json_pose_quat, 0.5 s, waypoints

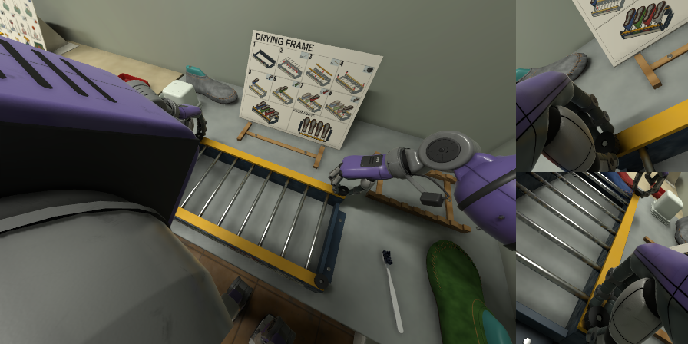R 450 19 91, 0 -1 -100, -25 97 -1, 19, tips 13 27 124, 24 61 126, 6 61 125, -10 41 62. L 326 474 90, 0 0 -100, -93 -37 0, 19, tips 15 -29 124, 24 -64 126, 6 -63 125, -10 -41 61. Base. Head 40 57. Camera 123 45 540, 41 35 -84, 65 -76 0
{"right": {"position": [0.450, 0.019, 0.091], "rotation": [0.001, 0.126, -0.992, 0.005], "gripper": 0.019, "thumb": [0.013, 0.027, 0.124], "index": [0.024, 0.061, 0.126], "middle": [0.006, 0.061, 0.125], "ring": [-0.010, 0.041, 0.062]}, "left": {"position": [0.326, 0.474, 0.090], "rotation": [0.000, 0.827, -0.562, -0.001], "gripper": 0.019, "thumb": [0.015, -0.029, 0.124], "index": [0.024, -0.064, 0.126], "middle": [0.006, -0.063, 0.125], "ring": [-0.010, -0.041, 0.061]}, "base": [0.000, 0.000, 0.000], "head": [0.701, 1.001]}

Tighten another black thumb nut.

{"right": {"position": [0.449, 0.018, 0.091], "rotation": [-0.001, -0.256, -0.967, 0.003], "gripper": 0.004, "thumb": [0.018, 0.041, 0.121], "index": [0.022, 0.054, 0.124], "middle": [0.006, 0.056, 0.123], "ring": [-0.010, 0.041, 0.059]}, "left": {"position": [0.325, 0.474, 0.090], "rotation": [0.002, 0.570, -0.822, -0.002], "gripper": 0.004, "thumb": [0.016, -0.041, 0.121], "index": [0.023, -0.055, 0.124], "middle": [0.006, -0.056, 0.123], "ring": [-0.010, -0.042, 0.057]}}
